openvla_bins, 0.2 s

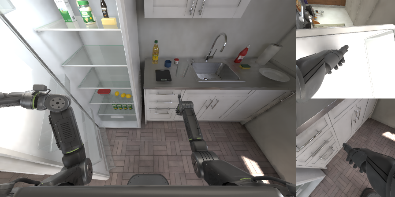R 200 89 793, -60 21 77, 80 16 58, 0, tips 54 80 67, 20 68 88, 4 71 93, -11 66 89, -27 57 76. L -495 -45 266, -68 -69 -25, 47 -67 57, 0, tips 54 -80 67, 19 -68 88, 4 -70 93, -11 -66 89, -27 -58 76. Base. Head 0 49. Camera 757, 0 -66 -75

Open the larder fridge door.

128 128 128 128 128 128 0 128 128 128 128 128 128 128 128 128 128 128 128 128 128 128 91 134 121 144 143 128 0 128 128 128 128 128 128 128 128 128 128 128 128 128 128 128 128 128 128 128 128
